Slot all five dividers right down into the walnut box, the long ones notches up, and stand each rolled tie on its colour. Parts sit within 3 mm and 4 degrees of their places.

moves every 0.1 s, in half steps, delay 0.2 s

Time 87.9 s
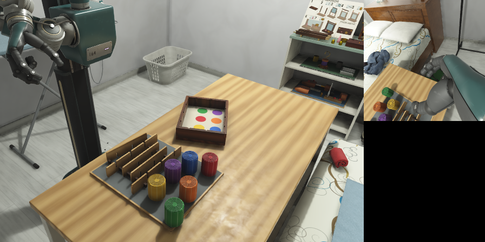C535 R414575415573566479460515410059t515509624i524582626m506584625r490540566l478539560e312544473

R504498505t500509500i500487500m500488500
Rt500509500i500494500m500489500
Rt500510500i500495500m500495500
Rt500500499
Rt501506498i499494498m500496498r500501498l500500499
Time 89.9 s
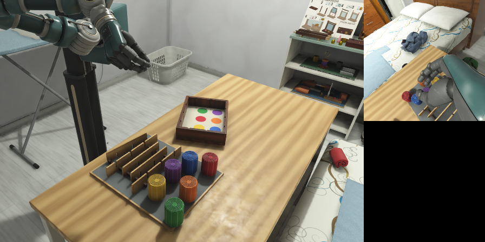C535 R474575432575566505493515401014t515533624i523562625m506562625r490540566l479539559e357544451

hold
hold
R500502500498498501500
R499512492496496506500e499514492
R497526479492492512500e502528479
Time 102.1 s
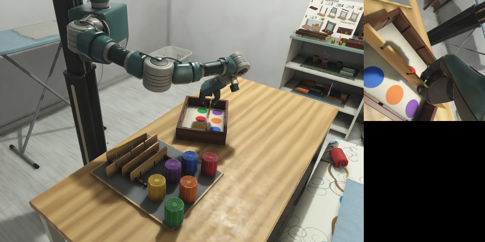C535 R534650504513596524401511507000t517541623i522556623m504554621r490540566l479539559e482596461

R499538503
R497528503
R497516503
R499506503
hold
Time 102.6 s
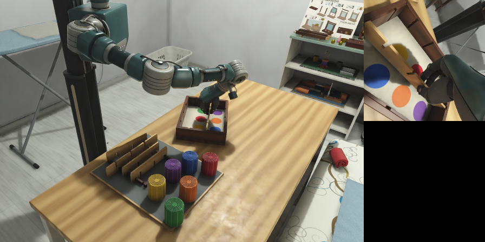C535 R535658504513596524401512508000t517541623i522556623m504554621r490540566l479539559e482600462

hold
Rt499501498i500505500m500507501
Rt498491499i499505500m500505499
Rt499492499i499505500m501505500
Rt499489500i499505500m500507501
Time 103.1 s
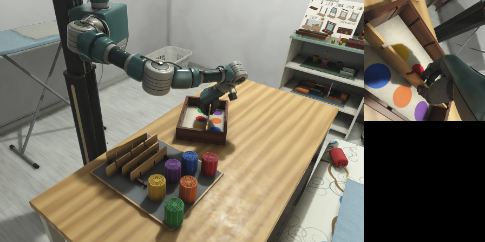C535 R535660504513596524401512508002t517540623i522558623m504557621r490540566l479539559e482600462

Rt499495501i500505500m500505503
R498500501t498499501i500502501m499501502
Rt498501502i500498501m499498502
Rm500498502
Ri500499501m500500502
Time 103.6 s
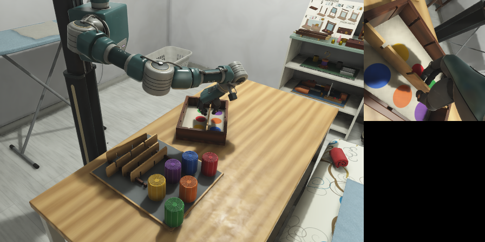C535 R535660504513596524401512508018t515531623i521565624m504563623r490540566l479539559e482600462

hold
Ri500501501
hold
R499496503
R499488503
R499476503
R498456501
R495440498e497470488
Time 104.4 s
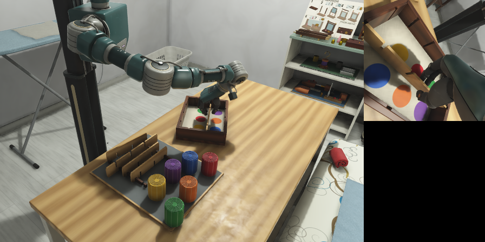C535 R535659504513596524401512508017t514531624i521563625m504562625r490540566l479539559e481600462

R484444489500504500500e489472476
R467462475501508502500e476486460
R441482452504512505500e448500433
R421494430505516507500e425504415
R404500418505520507500e407508408
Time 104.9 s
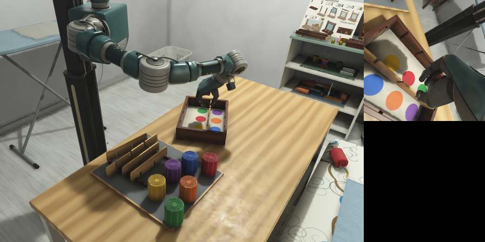C535 R530647500514596524401511511017t514531624i521563625m504562625r490540566l479539559e479595457

R401500415505522507500e393506412
R399498416506522508500e388500420
R399498416506522508500e387496432
R398500414506522508500e382492441
R400498413506522508500
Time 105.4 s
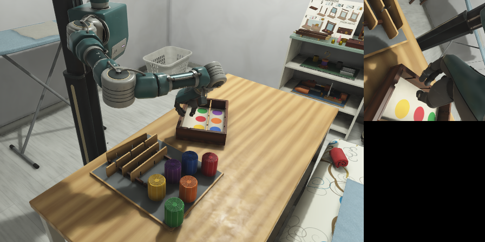C535 R506647478513596527404505529017t514531624i521563625m504562625r490540566l479539559e455595434

R400500413506522508500
R398498414504520509500
R398498414504520509500
R402498417504520509500
R411500423505520507500
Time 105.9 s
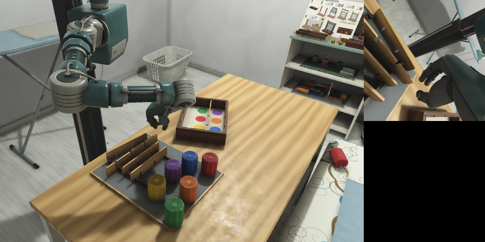C535 R483647458512595529411498546017t514531624i521563625m504562625r490540566l479539559e425593421

R423500436503516507500
R448498457502510505500
R473498479502506504500
R490500493
R496500500
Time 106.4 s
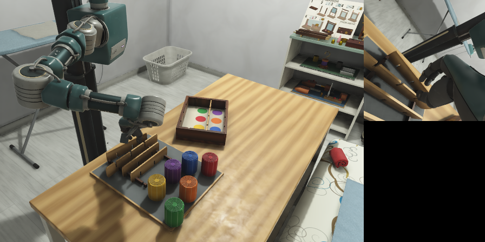C535 R463647440511594531419491558017t514531624i521563625m504562625r490540566l479539559e403589420

hold
hold
R499504503
R501510502498500501500
R501526502
R498542501
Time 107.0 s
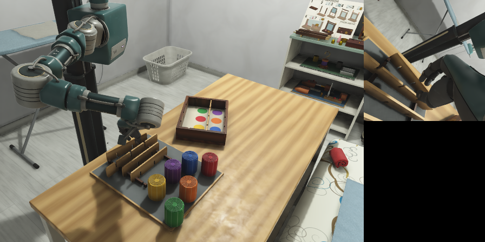C535 R462648439511594531420490559017t514531624i521563625m504562625r490540566l479539559e402589420

R499550503
R499548503e513504499
R499534503
R499518503
hold
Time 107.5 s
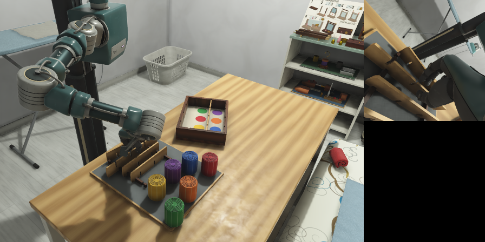C535 R462658438511595531420490559017t514531624i521563625m504562625r490540566l479539559e404590420

hold
hold
Rt503517496i500490497m500490495
Rt503519495i500489496
Rt503518495i500489496m500490495
Rt503519493i500490496m501490495
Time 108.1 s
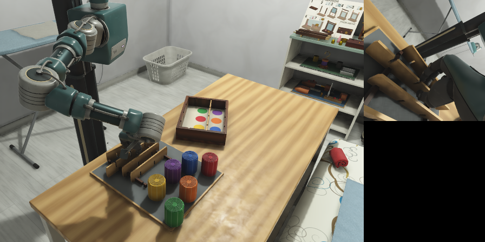C535 R462660438511595531420490559016t514532624i521563625m504562625r490540566l479539559e405590420

Rt503520492i499490496
Ri499490495
hold
hold
Rm500492495
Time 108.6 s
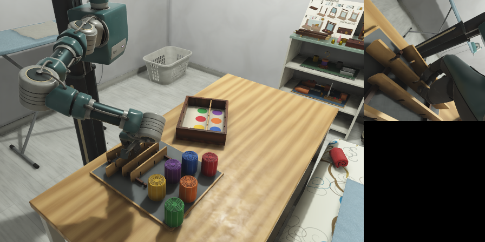C535 R462660438511595531420490559000t516541623i521555623m505556622r490540566l479539559e405590420

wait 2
R496490502
R496478502
R499450503
R502426505500498500500
R512422517499496498500
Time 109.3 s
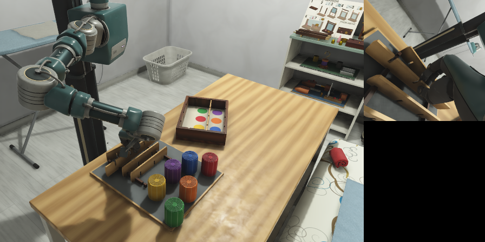C535 R462657438511595531420490559000t516541623i522555622m505556622r490540566l479539559e404590420

R528434534498492496500
R552460558496486495500
R571482580496480495500
R582496595495478493500
R584500601495476493500e603514509
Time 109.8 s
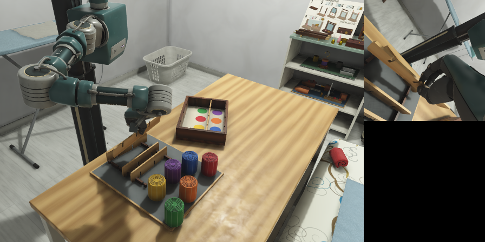C535 R469642447511595530415493553000t516541623i522555622m505555621r490540566l479539559e407588420

R584500601496476491500e616512519
R587500602496474491500e617512527
R586500600497476493500e619512537
R587498602495476493500
R584498601494476492500
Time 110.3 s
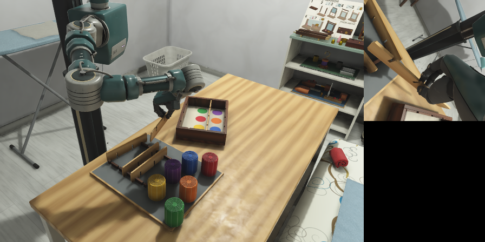C535 R491642471510595528406500533000t516541623i522555622m505555621r490540566l479539559e434592424

R583500599494474492500
R575504589497478493500
R563508577498482495500e581498565
R541510552498488496500e551498545
R521510528498492496500
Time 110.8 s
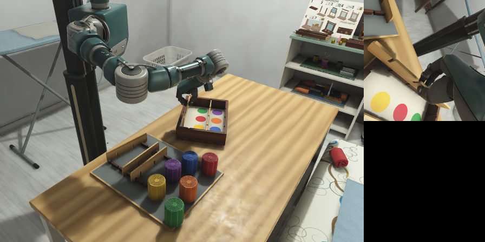C535 R512643495509596526401506513000t516541623i522555622m505555621r490540566l479539559e464595440

R505508511
R500502504
hold
hold
R501504502500506496500
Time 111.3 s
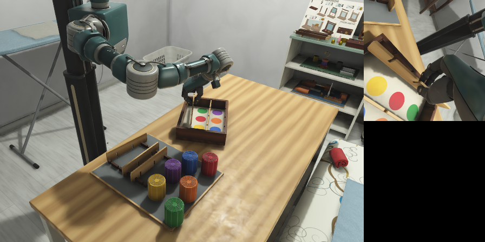C535 R516645501510596526401508508000t516541623i522555622m505555621r490540566l479539559e471595447

R501508502501512493500
R499510503501512493500
R499508503502508495500
R497508503501504497500
R497510503499502498500
R501508502
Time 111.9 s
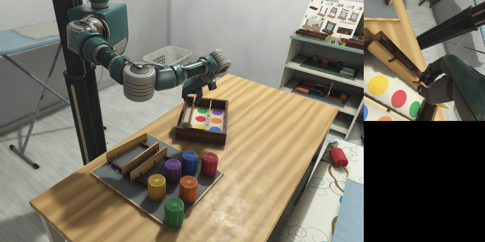C535 R516646501515596525402512515000t516541623i522555622m505555621r490540566l479539559e468596445

R503504501
R499502503
R493502503
R496502502
R503502501
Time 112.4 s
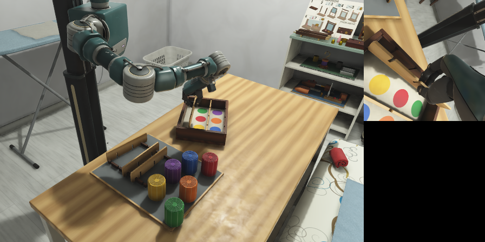C535 R517648501517595525402513516000t516541623i522555622m505555621r490540566l479539559e468597445

R503504501
R499504503
hold
R497502503
hold
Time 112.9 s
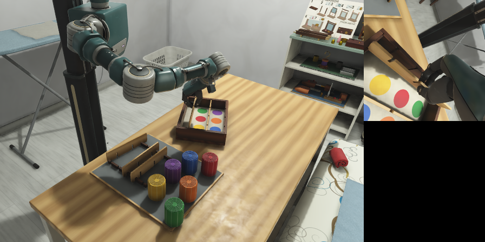C535 R517649501517595525402513516000t516541623i522555622m505555621r490540566l479539559e468597445

hold
R499496503
R499490503
R499480503
R499474503
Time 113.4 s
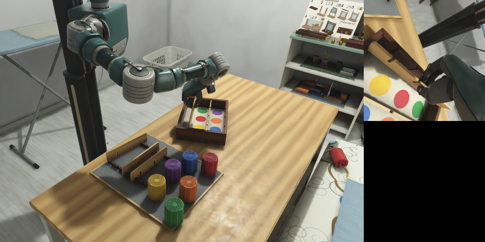C535 R516650501517595525402513516000t516541623i522555622m505555621r490540566l479539559e468598444

R498476501
R498486501
R499494503
hold
R499498503
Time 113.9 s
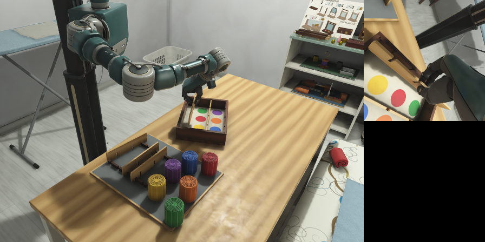C535 R516645501517595525402513516000t516541623i522555622m505555621r490540566l479539559e468596444

hold
hold
R497506503499500498500
R497510503497500497500
R496512502497498497500
R496508502498498496500
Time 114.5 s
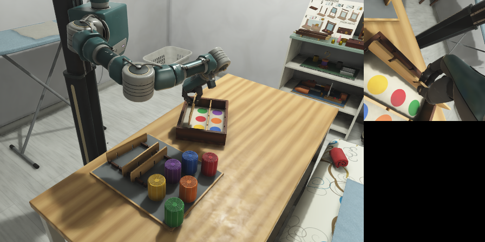C535 R516645501517595525402514516000t516541623i522555622m505555621r490540566l479539559e468596444

R497510503
R497510503
R501508502
R503504501
R498502501
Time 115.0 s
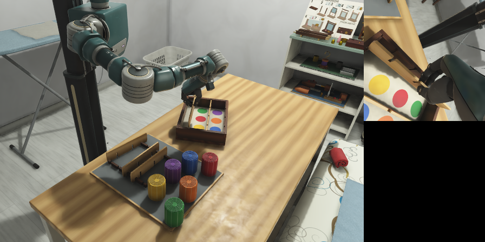C535 R516648501519595524402515515000t516541623i522555622m505555621r490540566l479539559e468597444

R495502502e499496498
R496502502e499496498
R503502501e506496504
R501504502
R499504503
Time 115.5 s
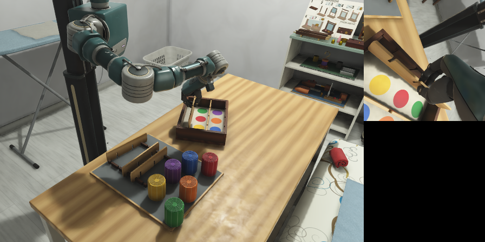C535 R516649501519595524402515515000t516541623i522555622m505555621r490540566l479539559e468597444

hold
hold
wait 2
R497502503497500499500
R497506503
R499514503
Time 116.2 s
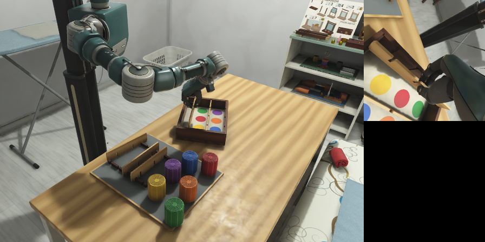C535 R516650501519595524402515515000t516541623i522555622m505554621r490540566l479539559e468597444

R499524503
R499530503501500513500
R502532504504500524500
R506532504505500537500
R505530502507500541500
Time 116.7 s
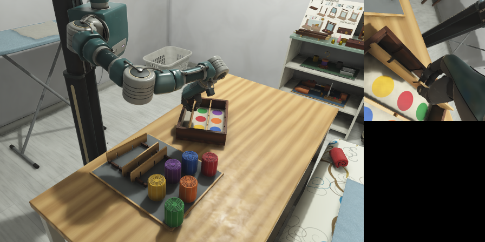C535 R516654500514596524402511515000t516540624i522555622m505554620r490540566l479539559e468599445

R502522504506500528500
R497514503
R497504503499500503500
hold
hold
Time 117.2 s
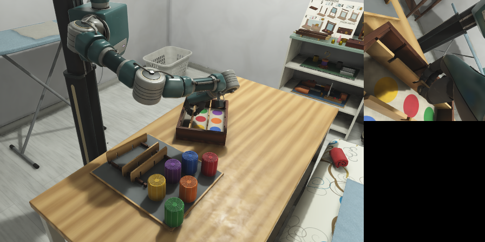C535 R517659501494596528402489515000t516541623i522555622m505556621r490540566l479539559e475604454

Rt499501499i500505500m500505500
Rt498491500i499505500
Rt499491499i498505500m500505499
Rt500491499i499505499m500504500
Rt500495500i501506500m500502502
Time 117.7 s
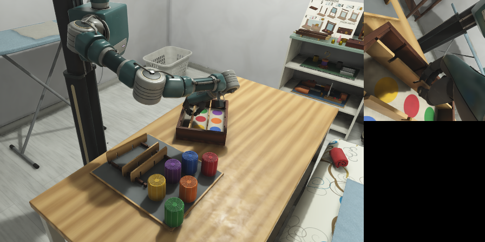C535 R517660501493596527402488515008t515537623i521559622m505560621r490540566l479539559e475604454

Rt499500501i501506500m500500502
Rt499502501m500498501
Ri500501501m500497502
R498500501m500499501
Ri501500501m500501500
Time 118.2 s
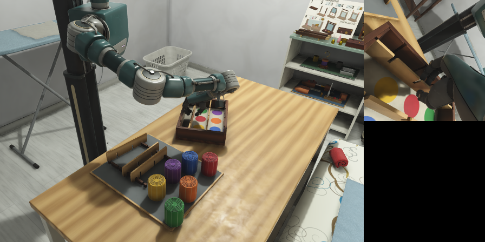C535 R517660501493596527402488515016t514532623i521566622m505560622r490540566l479539559e475604454

Ri500499501m500501500
Rt500499501i500498501m500501502
R499498503
R499490503i500499501
R499476503i500501501e504484498
R498454501e505458491
R497438497e503450488
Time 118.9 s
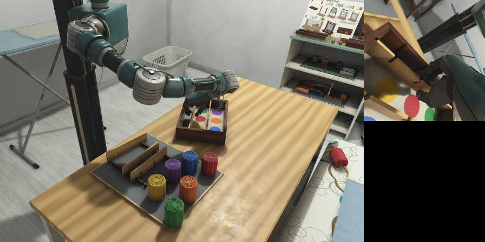C535 R517659501493596527402488515016t514532624i521565624m505560625r490540566l479539559e475604454

R489446485500502500500e488464477
R478464466500506500500e471480465
R461482432500514500500e446492443
R447492405501518497500e422496427
R435500389501520497500e404494422
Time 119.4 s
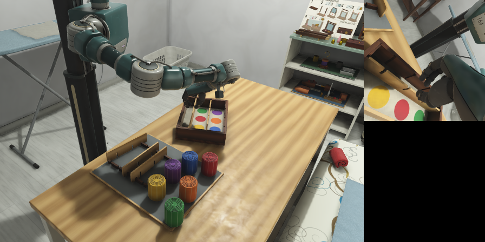C535 R515648497494596527402489517016t514532624i521566625m505560625r490540566l479539559e473595449

R433500383501522497500e399492429
R433500383500522500500e394494440
R433498383502522499500e397490450
R431500384502522499500e401488459
R432500381502522499500e405492468
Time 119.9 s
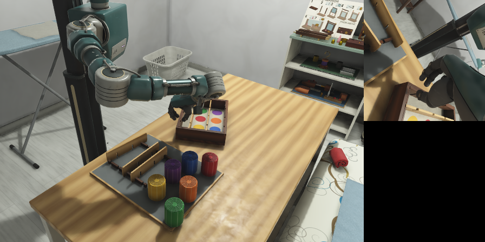C535 R500647469501596529406491534016t514532624i521566625m505560625r490540566l479539559e449593430

R432500381502522499500e415492476
R434498385502522499500e425492483
R439498396502520499500e436492489
R448498412500516500500e456494493
R465498441500510500500
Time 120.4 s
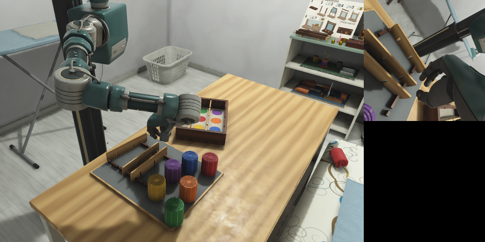C535 R484647439508595531415491552016t514532624i521566625m505560625r490540566l479539559e425590421

R481498471500506500500
R492500492
hold
hold
hold
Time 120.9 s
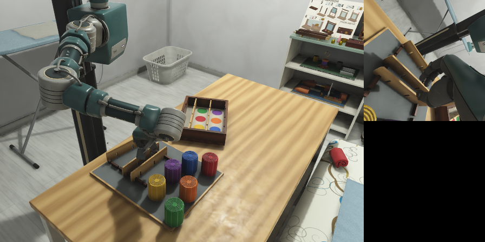C535 R476647425512594531420490559016t514532624i521566625m505560625r490540566l479539559e418590420

R501504502t501500500i502497500m502501500
R501510502
R501528502m501501500
R502544504t501503499i501501500m500499500
R500554504t501500500i500498500m500501500
R499552503t500499500
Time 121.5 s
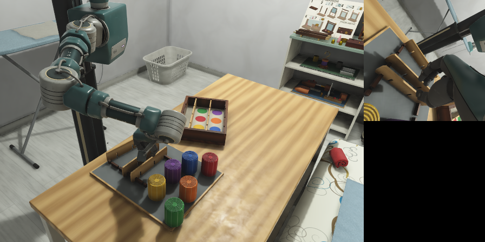C535 R476650424512594531420490559015t515532624i523563625m506561625r490540566l479539559e419590420

R498538501m500501500
R499520503
R499506503
hold
hold
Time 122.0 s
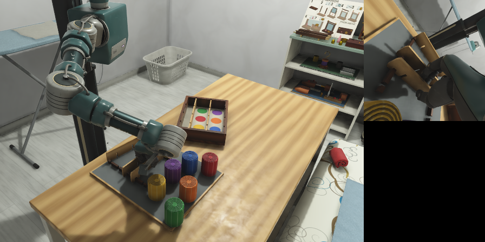C535 R477660424511594531420490559015t515532624i523561625m506562625r490540566l479539559e421594421

hold
Rt502516497i498489496m498490495
Rt502518495
Rt503518495i498490496m499490495
Rt503520492i498490495m500490494
Rt503520492
